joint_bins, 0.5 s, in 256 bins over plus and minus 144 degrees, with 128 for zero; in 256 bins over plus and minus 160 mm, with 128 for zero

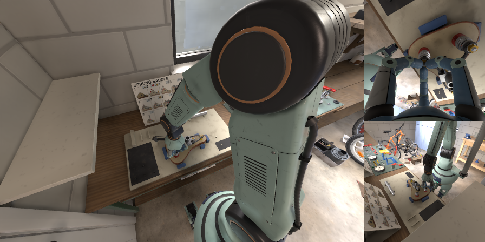R joints -18 13 132 -5 28 74, 322 107 109, 0 0 -100, 61 -79 0, 7, tips 0 -12 132, 10 6 132, -11 4 132. Torso joints 283. Base. Head -22 51. Camera 43 182 709, 59 -23 -77, -37 -93 0

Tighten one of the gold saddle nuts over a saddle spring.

128 128 128 128 128 128 40 128 114 134 145 136 137 113 140 138 128 128 128 128 128 128
